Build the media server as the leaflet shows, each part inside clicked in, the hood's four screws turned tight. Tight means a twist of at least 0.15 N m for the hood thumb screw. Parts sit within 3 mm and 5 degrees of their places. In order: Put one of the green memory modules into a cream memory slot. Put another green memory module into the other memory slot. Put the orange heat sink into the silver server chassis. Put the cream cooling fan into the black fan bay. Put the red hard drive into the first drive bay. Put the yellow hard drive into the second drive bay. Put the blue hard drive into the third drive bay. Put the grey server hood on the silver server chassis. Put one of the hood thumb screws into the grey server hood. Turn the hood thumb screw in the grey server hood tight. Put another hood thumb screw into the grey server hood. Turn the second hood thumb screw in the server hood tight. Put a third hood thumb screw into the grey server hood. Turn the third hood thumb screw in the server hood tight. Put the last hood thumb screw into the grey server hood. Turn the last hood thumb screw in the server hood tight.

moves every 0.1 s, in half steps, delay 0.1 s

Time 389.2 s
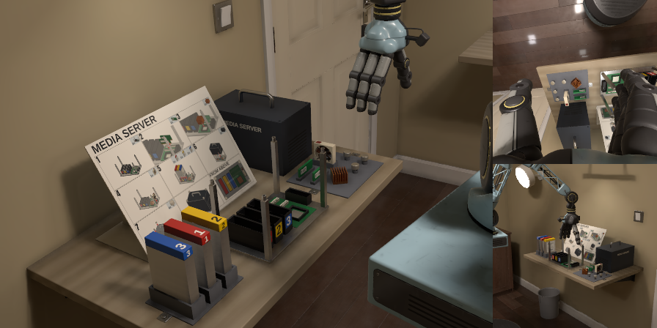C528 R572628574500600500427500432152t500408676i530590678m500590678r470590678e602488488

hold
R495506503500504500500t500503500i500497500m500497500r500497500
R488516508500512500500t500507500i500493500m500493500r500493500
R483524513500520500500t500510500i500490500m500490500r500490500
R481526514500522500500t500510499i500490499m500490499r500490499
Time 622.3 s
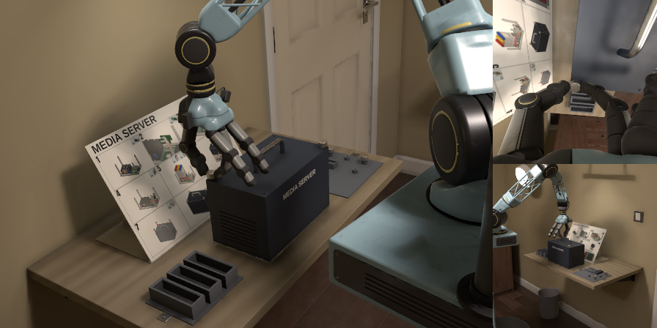C528 R468649533500600500581500441016t500480675i530621660m500519678r470621660e560511530

R500500498500594500500i500492506r500492506
R500500498500596500500i500492506r500492505
R500500498500596500500i500492505r500492505
R500500498500596498500i500492505r500492505
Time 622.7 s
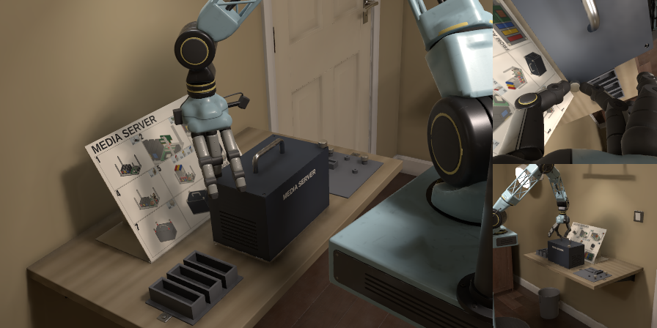C528 R468649533500600500525500403015t500480675i530612667m500518677r470611667e555505521

R500502498500596498500i500492505r500492505
R500502498500594500500i500492505r500492504
R502502498500594500500i500493504r500492504e476484470
R500504498498596500500i500496502r500493504
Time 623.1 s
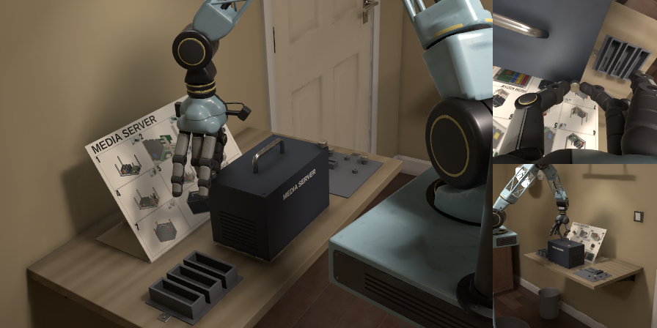C528 R468649533500600500454500411015t500480675i530603673m500518677r470602673e548499512

R500504498498596500500
R500504498500598498500i500498501
R500504498500600498500
R500504498500600498500
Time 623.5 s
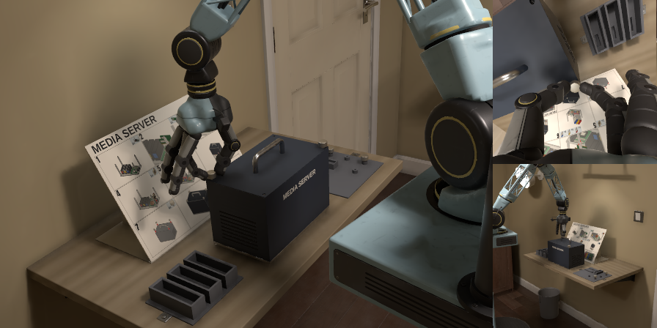C528 R468649533500600500406500465015t500480675i530598675m500519677r470595676e542496505

R500504498500600500500
R500504498500600500500
R500504498500600498500
R500506500498600498500
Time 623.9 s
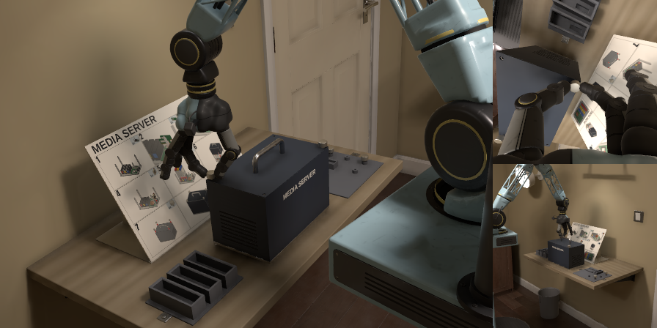C528 R468649532499600500405499531015t500480675i530597676m500518677r470595676e536494497

R500506498500600500500
R500504498500600500500e475500472
R500506500500600498500
R500506500500600498500
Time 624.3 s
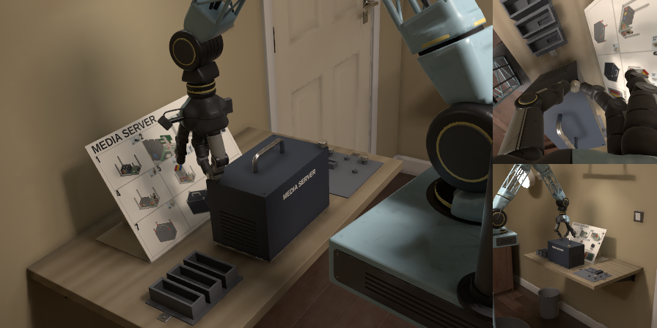C528 R468649532499600500462500592015t500480675i530597676m500519677r470595676e530493490

R500504500500600498500
R502506500500600500500
R502506500500600500500
R502504500500584498500
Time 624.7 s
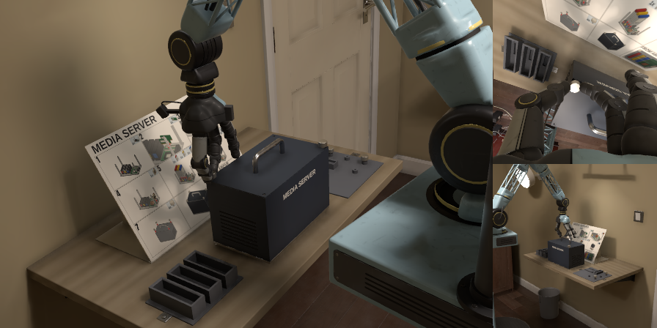C528 R468649533500600500537500593015t500480675i530597676m500518677r470595676e524493482

R500504500500544498500
R500504500500512500500
R502504500
hold
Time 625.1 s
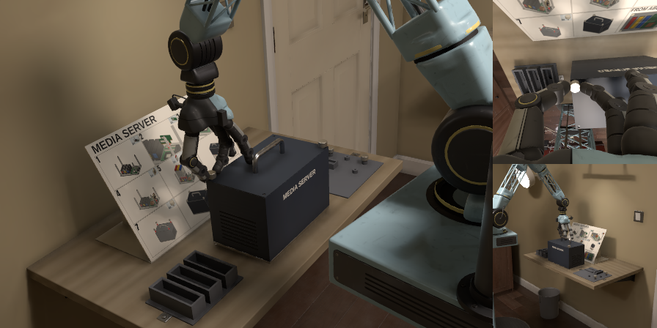C528 R468649533500600500570500572015t500480675i530597676m500518677r470595676e521493479

Rt500509497m500487496
R502500500t500501499m500498499
R502496500498494500500t500499500m500501500
R502496500498490500500
R502498500500474500500t500499500
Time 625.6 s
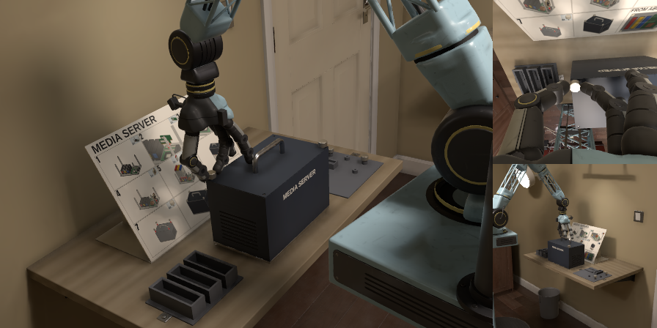C528 R468649533500600500569500573018t500478675i530597676m500520678r470595676e522493479

R500498498500438500500m500501500
R500500498500410500500t500496500m500504500
R500500500500402500500t500494500i500512493m500506500r500513493e529500535
R500500498500402500500i500520488r500517491
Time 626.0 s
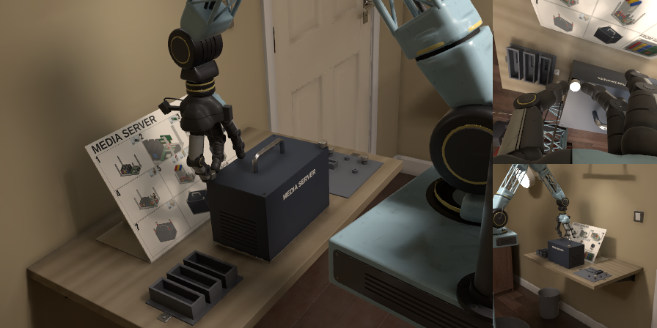C528 R468649532500600500542500591020t500477676i530597676m500521678r470595676e525493482

R500500500500402500500i500520487r500517490
R500500498498402500500i500514490r500515489
R502500500498402500500r500511491
R502500500500402502500i500508493r500511491
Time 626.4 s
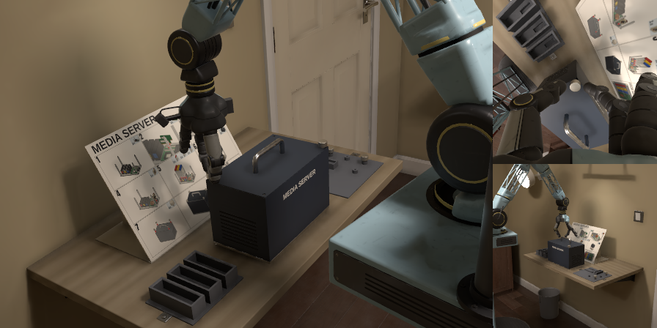C528 R468649532500600500460500592031t500472676i530617664m500527678r470613666e530493489

R502500500500402502500i500505496
R500500500500402500500i500504496
R500500500498402500500
R500500500498402500500i500502498
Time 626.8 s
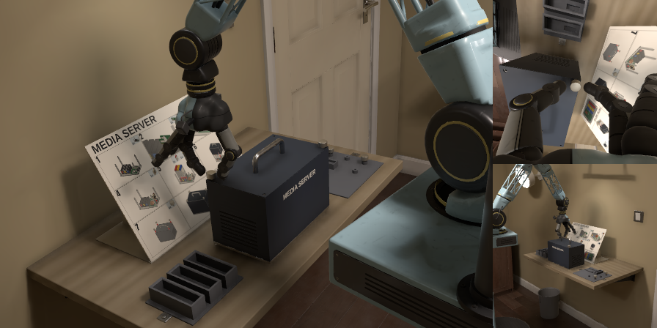C528 R468649532500600500408500539031t500472676i530623659m500527678r470624658e536494496

R502500500500402502500
R502500500500402502500
R500498500500402500500
R500500502500402500500e531516544
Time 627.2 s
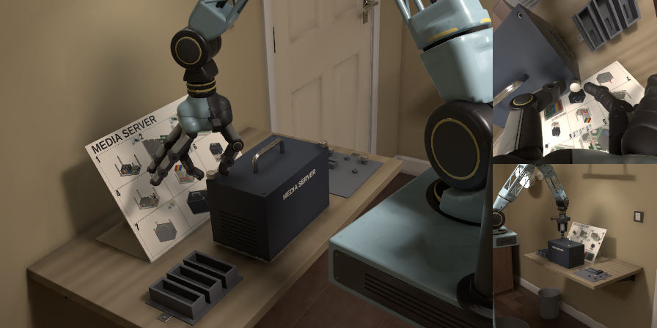C528 R468649532500600500406500466032t500472676i530625657m500527678r470624657e542496503

R500500502500402500500
R502500502500402502500
R500500500500402502500
R500500500500402500500
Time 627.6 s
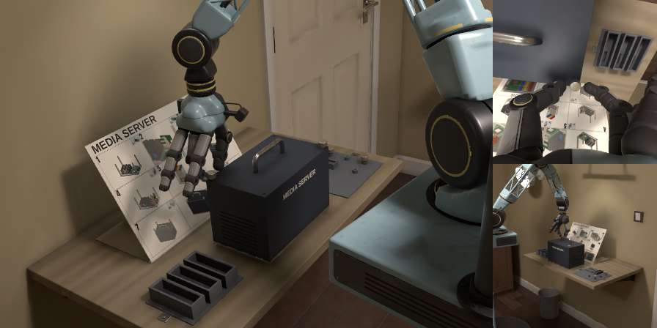C528 R468649533500600500455500411032t500472676i530625657m500527678r470624657e549499512

R500500500500402500500
R500500502500404500500
R498500500500406500500
R498500500500406500500
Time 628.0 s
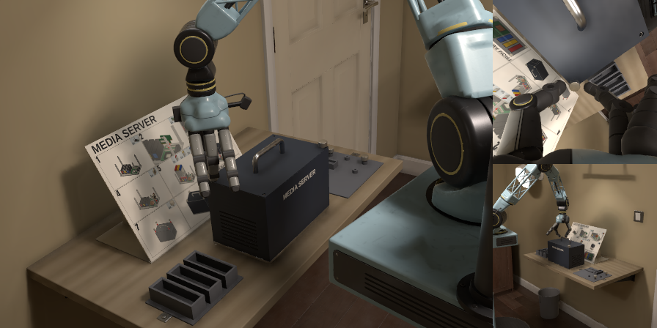C528 R468649533500600500528500404032t500472676i530625657m500527678r470624657e555504521

R500500500500406502500
R500500500500408502500e533538546
R500500500500434500500
hold
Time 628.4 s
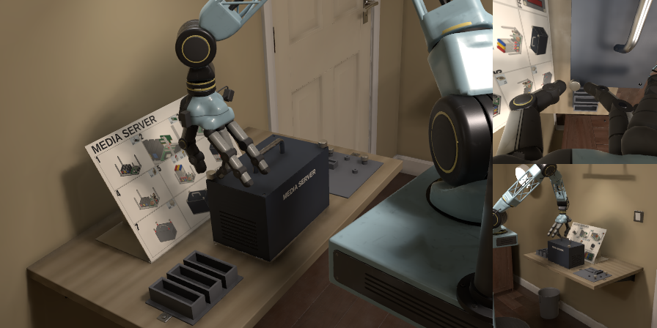C528 R468649533500600500584500446032t500472676i530625657m500527678r470624657e562511530

R498500500500496500500
hold
hold
R502502500500500500500t500504500m500497500
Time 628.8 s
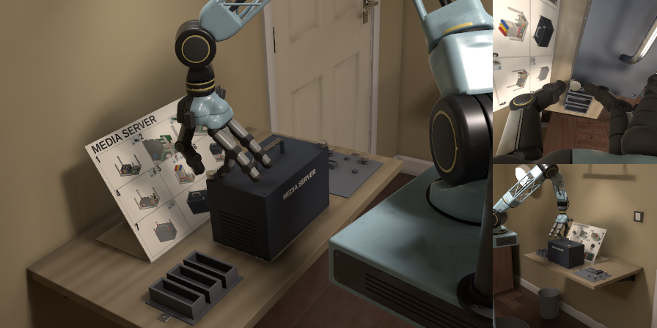C528 R468649533500600500590500457032t500472676i530625657m500527678r470624657e562513532

R500504500500498500500t500505500m500496500
R500504500
R500502500500502500500t500505500m500496500
Rt500504500m500496500
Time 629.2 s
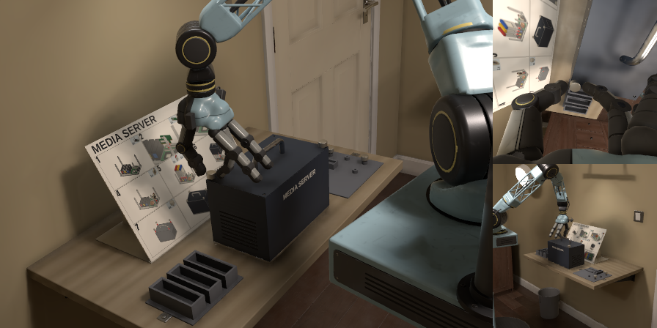C528 R468649533500600500591500458025t500475676i530625657m500524678r470624657e562514532

R500500500500500500500t500504500m500496500
R500500500500500500500t500499500m500496500
R500500500500504500500t500501500m500499500
R500500500500518500500t500507498i500496504m500490497r500497503
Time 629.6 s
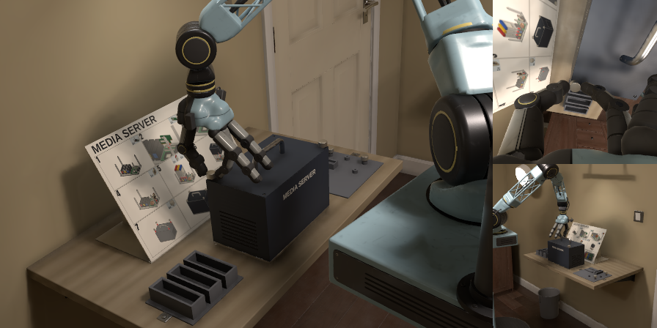C528 R468649533500600500590500457019t500478676i530625657m500521678r470624657e562514532

R500502500500536500500t500513495i500493506m500482493r500493506
R500502500500560500500t500515494i500493506m500478491
R500500498500582500500i500492506r500492506
R502500500500594500500t500515495i500492506m500478491r500492506
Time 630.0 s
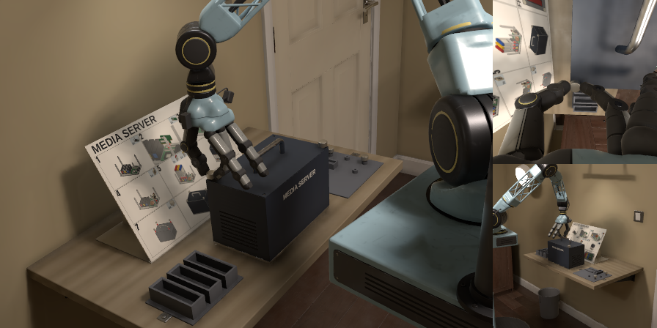C528 R468650533500600500575500434015t500480675i530619662m500519677r470619662e560510529

R500500500500596498500i500492506r500492506
R500500498500596498500i500492505r500492505
R500500498500596500500i500492505r500492505
R502500498500596500500i500492505r500492505e475480466
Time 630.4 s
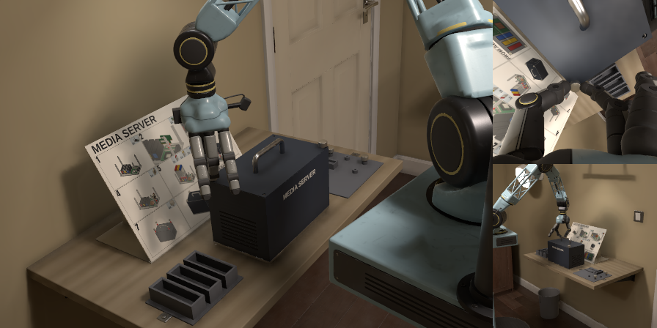C528 R468650533500600500522500402015t500480675i530611668m500519677r470611668e553503519

R502502498500596500500i500492505r500492505
R500502500500594500500
R500504498498594498500
R500504498498596498500
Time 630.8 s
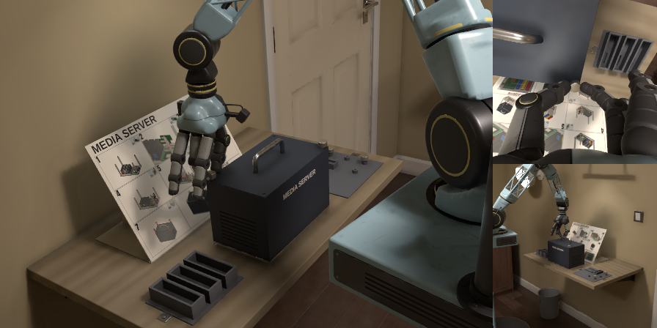C528 R468649533500600500443500418015t500480676i530601674m500519677r470601674e547499511

R500504498500598500500
R500506498500598500500
R500506500500600498500
R500504500500600498500
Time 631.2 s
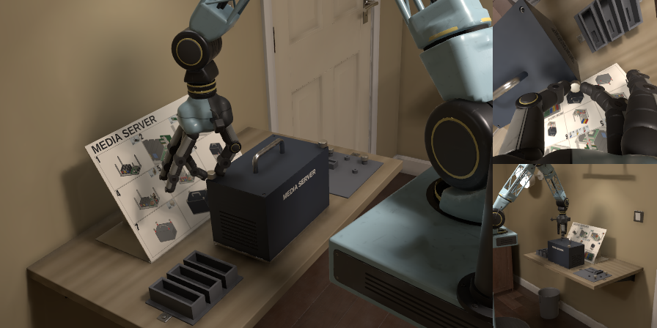C528 R468650532499600500402499478015t500480676i530600675m500519677r470599675e541496503

R500504500500600498500
R500506500500600500500
R500506500500600500500
R502504500500600498500e477498474
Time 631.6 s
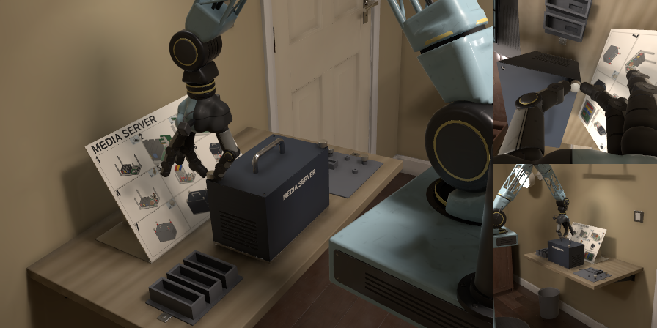C528 R468649532500600500415500552015t500480676i530600675m500519677r470599675e534494495

R502506500500600498500
R502506500500600500500
R502506500500600500500
R502506500500600498500
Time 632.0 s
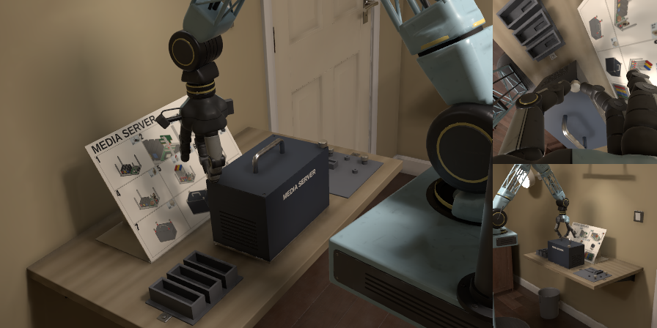C528 R468649532500600500474500597015t500480676i530600675m500519677r470599675e529493488

R502506500500600498500
R502506500500600498500
R502506500500594500500
R502506500500558500500
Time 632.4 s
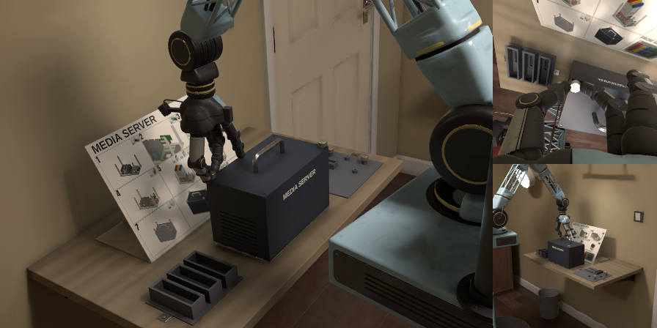C528 R468649532500600500549500587015t500480676i530600675m500519677r470599675e523493481

hold
hold
hold
R502502500t500507497m500488496
R502498500498496498500t500499500m500499500
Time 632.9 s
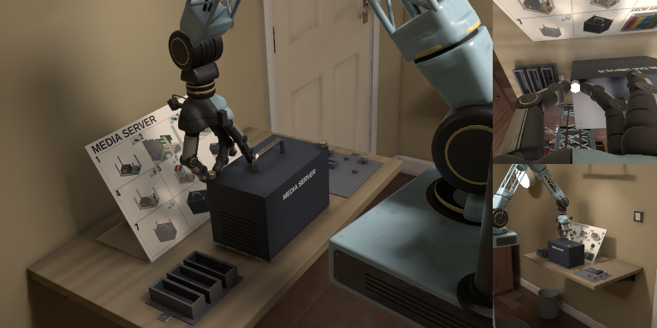C528 R467649533499600500570500572015t500480676i530600675m500519677r470599675e521493479

R502496500498492500500m500501500
R502496500500482500500
R502498500500450500500t500500499
R500500498500418500500t500500499m500501500
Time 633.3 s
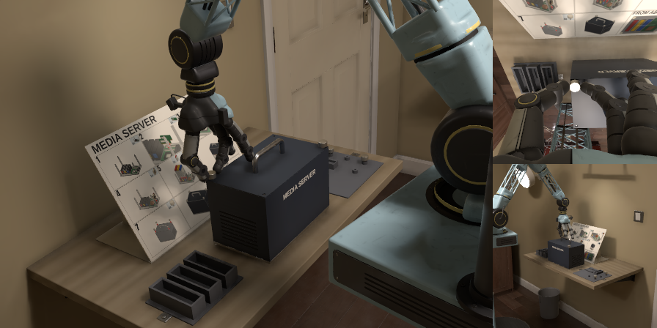C528 R468649533500600500565500576019t500478676i530600675m500520678r470599675e522493479

R500500500500402500500t500495500i500502499m500505500r500502499
R502500498500400500500t500492500i500513492m500508500r500513492
R500500498500402500500i500514491m500505500r500514491
R500500500498402502500t500496500i500514491m500502500r500513491
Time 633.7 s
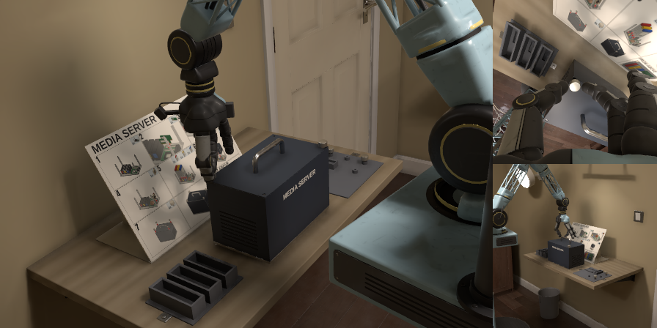C528 R468649532500600500511500599023t500476676i530601674m500523678r470600675e527493485

R502500500498402502500t500499500i500512491r500512491
R502500500500402500500i500511491r500512491e531504537
R500500498500402500500i500508493
R500500500500402500500r500505496
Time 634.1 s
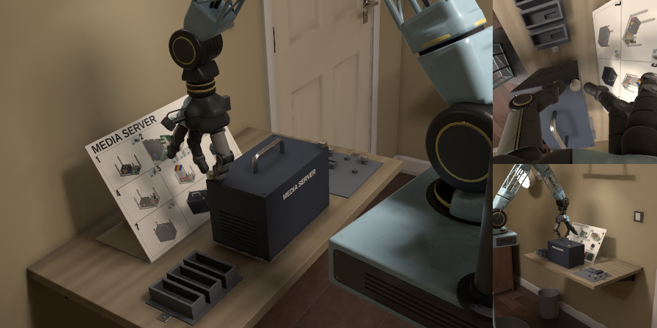C528 R468649532500600500433500574032t500471676i530619662m500527678r470620661e533493492

R502500502500402502500
R502500500498402502500i500501499r500502498
R502500500498402500500
R500500500500402500500
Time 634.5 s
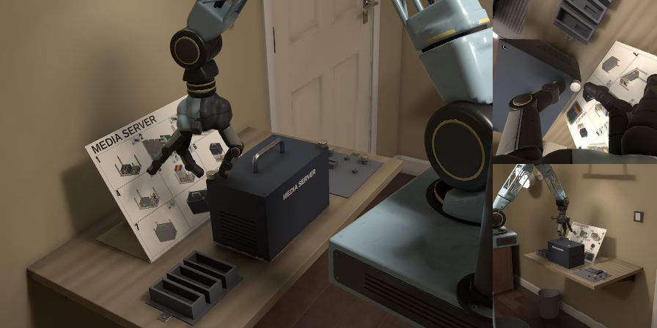C528 R468649532500600500402500517032t500471676i530624657m500527678r470624658e539495499

R500500500500402500500
R502500502500402500500
R500500502500402502500
R500500500500402502500
